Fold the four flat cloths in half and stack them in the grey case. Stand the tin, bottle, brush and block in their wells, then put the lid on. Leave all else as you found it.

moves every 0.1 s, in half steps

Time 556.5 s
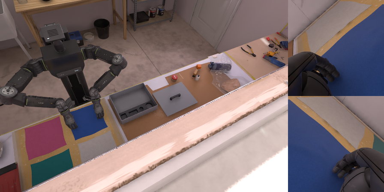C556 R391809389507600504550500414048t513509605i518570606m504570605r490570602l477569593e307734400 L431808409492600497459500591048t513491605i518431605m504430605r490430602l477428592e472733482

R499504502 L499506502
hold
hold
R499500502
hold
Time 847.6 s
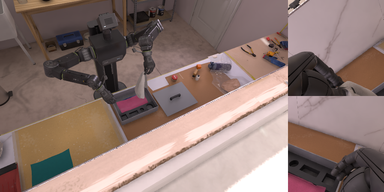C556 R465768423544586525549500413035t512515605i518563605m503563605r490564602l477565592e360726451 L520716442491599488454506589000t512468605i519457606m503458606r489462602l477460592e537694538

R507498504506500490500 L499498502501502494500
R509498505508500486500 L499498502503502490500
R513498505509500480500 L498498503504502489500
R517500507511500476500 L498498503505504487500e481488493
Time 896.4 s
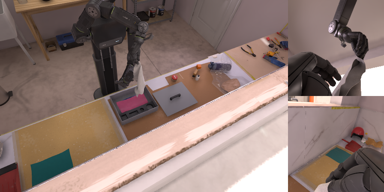C556 R505691440526587457424491435000t513537605i520543606m504540606r489538602l477540592e441639496 L499734447541450424477575438029t513481605i518439606m503441606r490439602l477438592e495773537

Lt500495500i500507500m500506500r500505500l500505500
Lt500496500i500507500m500506500r500505500l500505500
Lt500496500i500506500m500506500r500505500l500505500
Lt500496500i500507500m500506500r500505500l500505500
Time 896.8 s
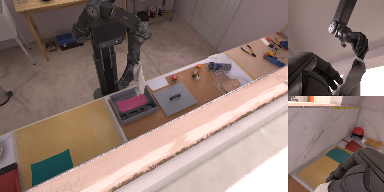C556 R505691440526587457424491435000t513537605i520543606m504540606r489538602l477540592e441639496 L499734447541450424477575438017t513477605i518447606m503448606r490445602l477444592e495773537

Lt500495500i500507500m500506500r500505500l500505500
Lt500495500i500507499m500506499r500505500l500505500
Lt500495500i500507499m500506499r500505500l500505500
Lt500495500i500506499m500506500r500505500l500505500
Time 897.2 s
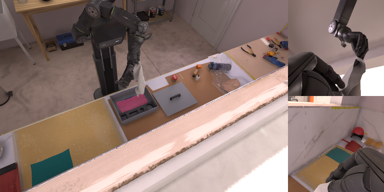C556 R505691440526587457424491435000t513537605i520543606m504540606r489538602l477540592e441639496 L499734447541450424477575438002t513470605i518456605m503456605r490452602l476451592e495773537

Lt500495500i500505499m500505500r500505500l500505500
Lt500494500i500505499m500504500r500505500l501505500
Lt500493500r500505500l501505500
Lt500492499r500505500l500505500
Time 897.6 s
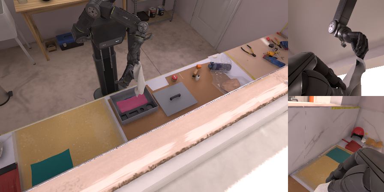C556 R505691440526587457424491435000t513537605i520543606m504540606r489538602l477540592e441639496 L499734447541450424477575438000t512468606i518460605m503460606r490458602l477456592e495773537

Li499503499m501503499l500503500
Lt501487496i499505498m501504498
Lt502483494i498507497m501506497
hold
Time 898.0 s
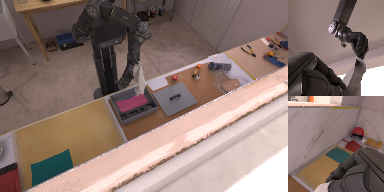C556 R505691440526587457424491435000t513537605i520543606m504540606r489538602l477540592e441639496 L499734447541450424477575438000t512465606i518460605m504460607r490462602l477460592e495773537

hold
hold
Lt502485495
hold
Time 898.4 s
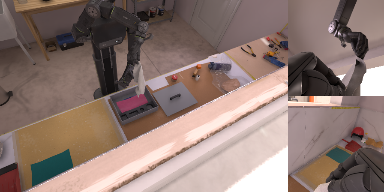C556 R505691440526587457424491435000t513537605i520543606m504540606r489538602l477540592e441639496 L499734447541450424477575438000t512465605i517459605m504460606r490462602l477460592e495773537

hold
hold
hold
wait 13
R497498501 L500498504499502502500
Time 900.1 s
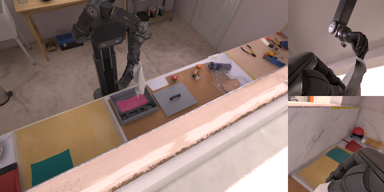C556 R505691440526587457424491435000t513537605i520543606m504540606r489538602l477540592e441639496 L499734447541450424476575438000t512465605i517459605m504460606r490462602l477460592e495773537

R496500500500496500500 L500498507500506504500e511502504
R494500499502494501500e488498481 L500496512500512507500
R492502498503490502500e483498474 L503496515501516510500e505508524
R492504498505488503500e479498469 L505494519500520512500
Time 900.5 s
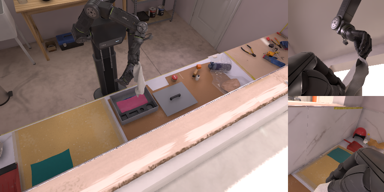C556 R504691440527587459427491432000t513537605i520543606m504540606r489538602l477540592e439638494 L499733449538452421469574440000t512465605i517459605m504460606r490462602l477460592e497773539

R491504495505484503500e477498468 L508494523501524514500
R491504495505482503500e475498467 L509492524500528516500
R491502495505482503500e475498467 L509494524501528519500
R491502495507482504500e476500465 L512492523501528519500
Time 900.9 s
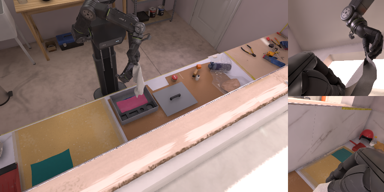C556 R503692439529589465434492425000t513537605i520543606m504540606r489538602l477540592e435638489 L501733452530455416453570447000t512465605i517459605m504460607r490462602l477460592e498775546

R493502496506482506500e476502465 L513492521502528520500
R491504495506482506500e477504464 L514490520503528518500
R493504496504482505500e477504464 L514492520503528518500
R492504493504482505500e476506465 L515490518503528518500
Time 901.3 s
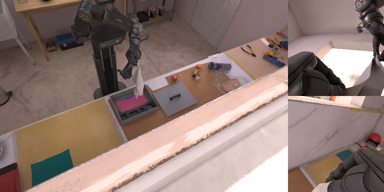C556 R502693438529591470442492419000t513537605i520543606m504540606r489538602l477540592e431638483 L503732455520460411438566457000t512464605i517459605m504460607r490462602l477460592e501777552

R493504496504482505500e478506466 L515492518505528519500
R493504496506482506500 L518490517505528519500
R493502496506482506500 L518490517505528519500
R493502496505482507500 L519490518505528519500
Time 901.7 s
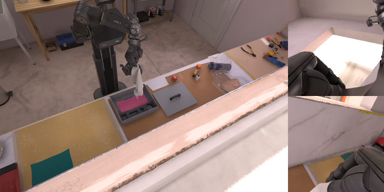C556 R502693437529593476451493413000t513537605i520543606m504540606r489538602l477540592e427639479 L506730457509464407425559470000t512464605i517459605m504460607r490462602l477460592e504777559

R493502496503482506500 L519490518507528520500
R493502496503482506500 L519490515508528518500
R495502497503482506500 L519490515508526518500
R494502499503484506500 L517490514509524517500
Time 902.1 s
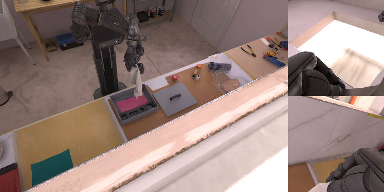C556 R501694436528594480460493409000t513537605i520543606m504540606r489538602l477540592e424639476 L509729459499469405416552483000t512464605i517459605m504460607r490462602l477460592e507777565

R494502499503486506500 L515492513507520516500
R496500500502488504500 L510492510505516512500
R496500500 L508494507502512508500
hold
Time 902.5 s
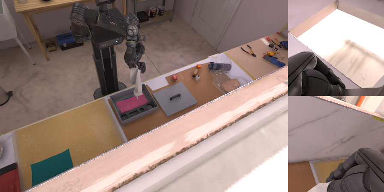C556 R500694436526595484467493406000t513537605i520543606m504540606r489538602l477540592e422639475 L511728461492472404411546494000t512464605i517459605m504460607r490462602l477460592e509776569

R497500501500498500500 L501496503502504501500
hold
hold
hold
hold
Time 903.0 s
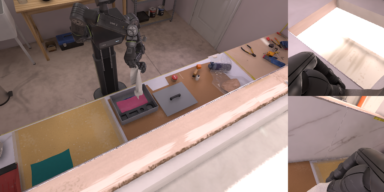C556 R500694436526595484468493406000t513537605i520543606m504540606r489538602l477540592e422639474 L511728461490472404411546496000t512464605i517459605m504460607r490462602l477460592e510776569

hold
R496500500501498503500 L502498501503502502500
R494504499501494503500 L507496500509506505500
R490508497501488503500 L511494497515512506500
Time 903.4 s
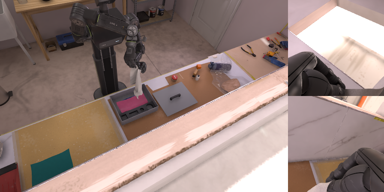C556 R500695436526595485469493405000t513537605i520543606m504540606r489538602l477540592e422639474 L512728461490474404411545498000t512464605i517459605m504460607r490462602l477460592e510776570

R490510494501482505500 L514492496520518509500
R489512491501478505500 L517490494524522511500
R487512490502476508500 L519490495525526512500
R487514490502476508500 L520488493528526512500
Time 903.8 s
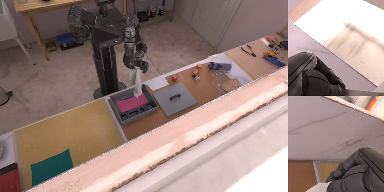C556 R499697434524596488480493402000t513537605i520543606m504540606r489538602l477540592e418640471 L515727459480485403409538513000t512464605i517458605m504460607r490462602l477460592e517774571

R487516490502476508500 L520490493530528513500
R487516490502476508500 L521490491532528512500
R485514489500474507500e472520465 L521490491532528512500
R485514489500474507500e473522463 L519490490532528512500e623402495
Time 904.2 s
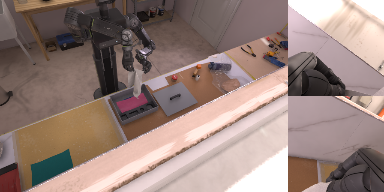C556 R497700432521598493494494400000t513537605i520543606m504540606r489538602l477540592e414642467 L518726458465499406410528533000t512464605i517458605m504460607r490462602l477460592e535764570

R485514489503476506500 L515488490530528513500e644356491
R487512490503478506500 L509490492526526511500e649314487
R489510491501482505500 L515494495525520510500e633292487
R490510494500484504500 L522496499523516509500e600288486
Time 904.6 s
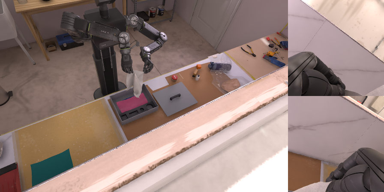C556 R495702431518598496507495400000t513537605i520543606m504541606r489538602l477540592e410645463 L518725456451510414415517550000t512464605i517458605m504460607r490462602l477460592e558738568

R489508496501486503500 L527498502521512508500e568298486
R489508496502486504500 L528496500521512508500e542314487
R490508494502486504500e494508490 L526494499519512507500e521332487
R491508495501486503500e491510488 L523494497518512506500e508362491
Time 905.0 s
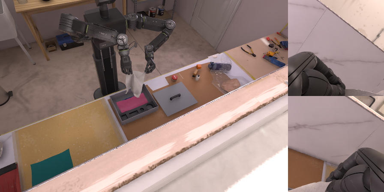C556 R494704430516599498515496401000t513537605i520543606m504541606r489538602l477540592e408646461 L522725455443516419419506558000t512464605i517458605m504460606r490462602l477460592e567708565

R491506495501488503500 L520494498516510505500e499394490
R495504497501492503500 L512496500512508503500e498430496
hold
R497500501 L500498500504502500500
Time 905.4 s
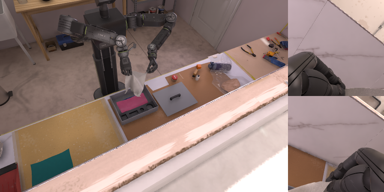C556 R493705429514599500521497402000t513537605i520543606m504541606r489538602l477540592e407647460 L525724455439520423422500562000t512464605i517458605m504460606r490462602l477460592e567694565

hold
L497498501
hold
hold
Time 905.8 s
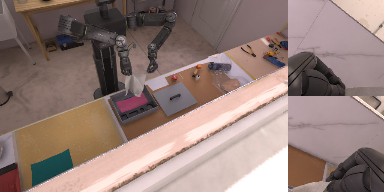C556 R493705429514599500521497402000t513537605i520543606m504541606r489538602l477540592e407647460 L525724455439521424422500562000t512464605i517458605m504460606r490462602l477460592e567694565

hold
hold
hold
Le497476489
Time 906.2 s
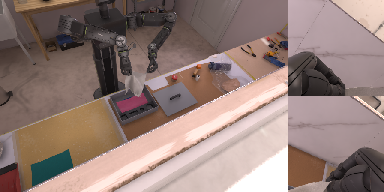C556 R493705429514599500521497402000t513537605i520543606m504541606r489538602l477540592e407647460 L525724455439521424422500562000t512464605i517458605m504460606r490462602l477460592e567694565

Le494456483
Le488438472
Le484432468
Le483436469
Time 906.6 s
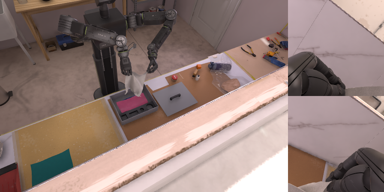C556 R493705429514599500521497402000t513537605i520543606m504541606r489538602l477540592e407647460 L525724455439521424422500563000t512464605i517458605m504460606r490462602l477460592e565685561

hold
hold
hold
hold
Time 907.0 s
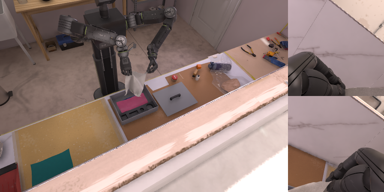C556 R493705429514599500521497402000t513537605i520543606m504541606r489538602l477540592e407647460 L525724455439521424422500563000t512464605i517458605m504460606r490462602l477460592e564680559

hold
hold
hold
hold
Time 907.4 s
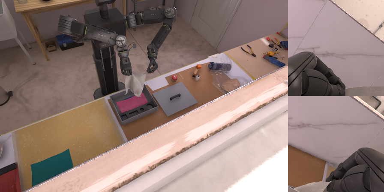C556 R493705429514599500521497402000t513537605i520543606m504541606r489538602l477540592e407647460 L525724455439521424422500562000t512464605i517458605m504460606r490462602l477460592e564680559

hold
hold
hold
hold
hold
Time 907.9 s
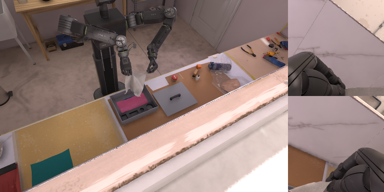C556 R493705429514599500521497402000t513537605i520543606m504541606r489538602l477540592e407647460 L525724455439521424422500562000t512464605i517458605m504460606r490462602l477460592e564680559

hold
hold
hold
hold
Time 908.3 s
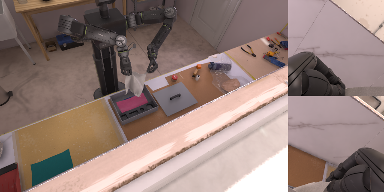C556 R493705429514599500521497402000t513537605i520543606m504541606r489538602l477540592e407647460 L525724455439521424422500562000t512464605i517458605m504460606r490462602l477460592e564680559

hold
hold
R496498502500498500500
R496500500 L498498499500504500500
R494502499500496500500 L500500496500508500500
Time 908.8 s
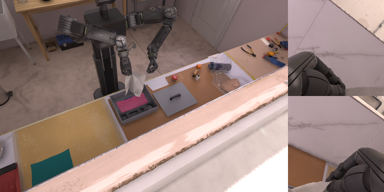C556 R493705429514599500521497402000t513537605i520543606m504541606r489538602l477540592e407647459 L525724455438521424422500563000t512464605i517458605m504460606r490462602l477460592e564680559

R492504498499496502500 L502500492500514500500e507524508
R491506495499494502500 L505500491500520500500e510534515
R491506495501492503500 L506500490501526498500e510540515
R490508494501492503500 L507500488501530498500e512550516
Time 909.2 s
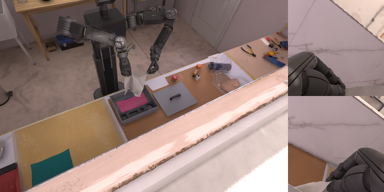C556 R492706428513599500524497403000t513537605i520543606m504541606r489538602l477540592e406648459 L525724453431521431429500571000t512464605i517458605m504460607r490462602l477460592e565685561

R490510494501490503500 L505500484502534497500
R488514493500490504500 L504500481502536497500
R488514493500490504500 L506502482503532495500
R488514493501490503500 L515506486504524493500
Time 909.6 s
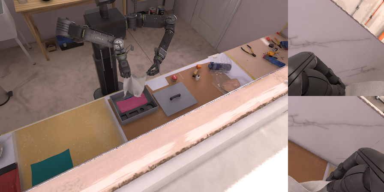C556 R491708426510599501530498405000t513537605i520543606m504541606r489538602l477540592e404649457 L525725450417523449447500585000t512464605i517458605m504460607r490462602l477460592e567698563

R490512494501492503500 L521506491504518493500
R490512494501492503500 L517504491504516493500
R488514493501490503500 L508500491501516494500
R488516493501490503500 L502498489501512494500
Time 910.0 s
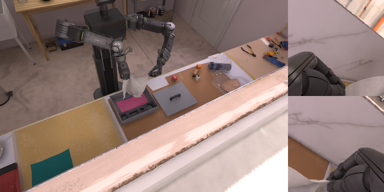C556 R490710426509600502535499406000t512537605i520543606m504541606r489538602l477540592e403651455 L528726449414528456454499589000t512464605i517458605m504460607r490462602l477460592e566714563

R487518490501490503500 L500498488502508492500
R489520491501492503500 L499498490503504490500
R488520493501492503500 L501500491505500487500
R488520493499492502500 L498500492507500483500
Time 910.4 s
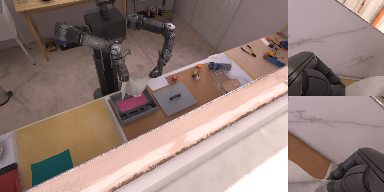C556 R488714424507600503540500408000t512537605i520543606m504541606r489538602l477540592e401653454 L528726447415534460457500590000t512464605i517458605m504460607r490462602l477460592e566714560

R488520493499492502500 L498500492508500482500
R488522493499492502500 L498500492510500478500
R490524494501492503500e495522485 L498500492511500476500
R490524494499492502500e494526483 L498500492512500472500
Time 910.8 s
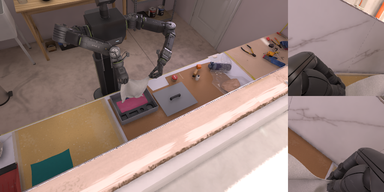C556 R487717423506600503544500410000t512537605i520543606m504541606r489538602l477540592e400655452 L528727446419544462457500591000t512464605i517458605m504460606r490462602l477460592e566709558

R489524496499494502500e492528482 L498500492513500470500
R489524496499494502500 L497498494514500469500
R489524496499494502500 L495498493516500468500
R490526494499494502500 L494498494517500466500
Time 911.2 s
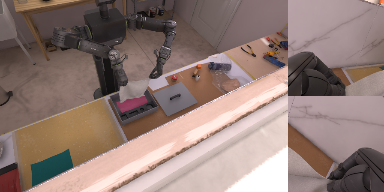C556 R485722421504600502547500412000t512537605i520543606m504541606r489538602l477540592e398659450 L529728444429562467458500591000t513464605i517458605m504461606r490462602l477460592e566704554

R490526494499494502500 L494498494517498463500
R490526497 L494498494516498465500
R490522497499496502500 L495498497515498467500
R492520498500496500500 L495498497514500471500
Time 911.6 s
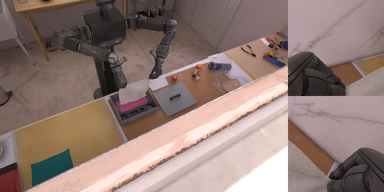C556 R484726420503600502550500413000t512537605i520543606m504541606r489538602l477540592e397661448 L529728443443577473457500590000t513464605i517458605m504461606r490462602l477460592e565699550

R494516499e495520488 L494500499511500476500
R496512500498498499500e495524485 L494500499508500482500
R496508500e496522486 L496498500506500485500
R497506501
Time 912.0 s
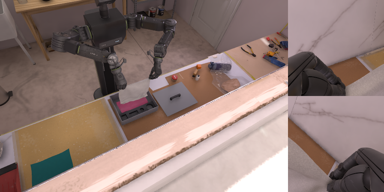C556 R483728420504600502551500414000t512537605i520543606m504541606r489538602l477540592e396664446 L528729443451584477457500590000t513464605i517458605m504461606r490462602l477460592e565696546

hold
L498500503
hold
hold
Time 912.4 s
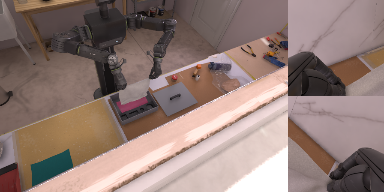C556 R483729420504600502551500414000t512537605i520543606m504541606r489538602l477540592e396665446 L528729443452585477457500590000t513464605i517458605m504461606r490462602l477460592e564696546

hold
hold
hold
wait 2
R498500499 L498500499
